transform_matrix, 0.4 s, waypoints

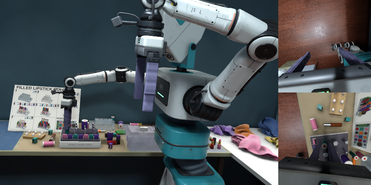R 555 -437 882, 0 0 -100, -20 -98 0, 31. L 305 398 1241, 0 0 -100, 0 -100 0, 128. Base. Camera 447 1082 1390, -18 -97 -18, -98 17 9
right matrix: 0.979 -0.203 0.005 0.555 -0.203 -0.979 0.001 -0.437 0.005 -0.002 -1.000 0.882; gripper: 0.031
left matrix: 1.000 0.002 0.002 0.305 0.002 -1.000 -0.001 0.398 0.002 0.001 -1.000 1.241; gripper: 0.128
base: 0.000 0.000 0.000

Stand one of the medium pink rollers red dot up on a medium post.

right matrix: 0.980 -0.198 0.017 0.544 -0.198 -0.980 -0.001 -0.445 0.017 -0.002 -1.000 0.913
